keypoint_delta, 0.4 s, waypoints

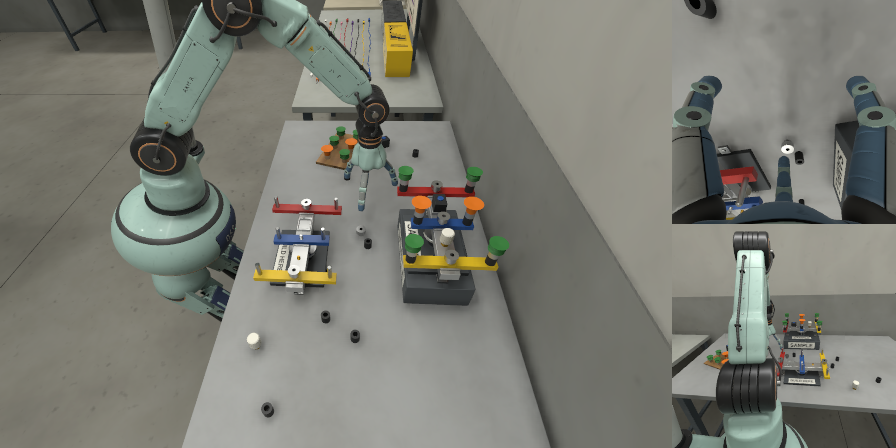R 70 648 754, 0 100 0, 70 0 -72, 142, tips 0 -82 147, 71 41 147, -71 41 147. Base. Camera 723, -2 73 69, 100 3 0

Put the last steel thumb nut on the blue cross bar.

R499500501519501469485499527t500517500i481489500m519489500 B500500500
